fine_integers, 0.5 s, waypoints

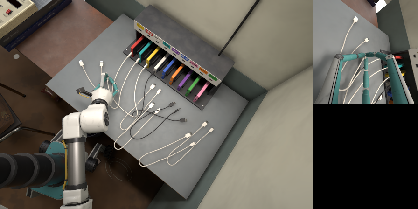R 485 -189 38, 75 30 -59, 59 -70 40, 5, tips 0 -9 199, 6 2 198, -9 6 199. Base. Camera 180 -464 841, 32 3 -95, 33 -94 8
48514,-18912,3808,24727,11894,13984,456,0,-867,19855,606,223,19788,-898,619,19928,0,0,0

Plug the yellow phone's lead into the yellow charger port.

50472,-18401,4112,24715,11898,13996,0,0,-67,19555,-394,-277,19388,302,-181,19428,-8,5,0
